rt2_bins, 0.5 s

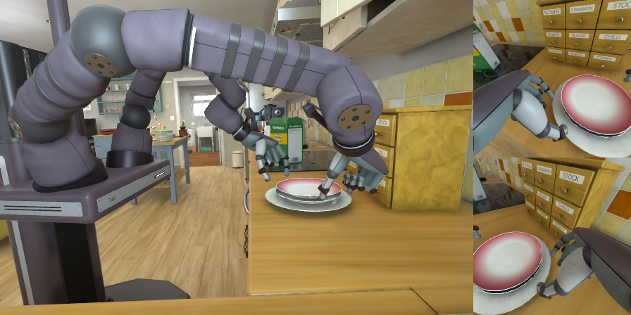R 743 -151 56, -25 40 -88, 84 54 0, 42, tips 15 2 140, 15 82 141, 7 35 80, -9 32 70, -22 32 63. L 610 8 57, 35 -32 -88, -68 -74 0, 42, tips 15 -2 139, 15 -82 140, 7 -35 80, -9 -33 70, -22 -31 62. Camera 611 -695 231, -16 97 -17, 99 16 -4

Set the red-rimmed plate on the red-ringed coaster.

0 112 127 163 128 128 128 73 128 107 126 128 150 128 128 128 128 128 128 128 128 128 128 112 126 162 128 128 128 77 128 147 127 128 107 128 128 128 128 128 128 128 128 128 128
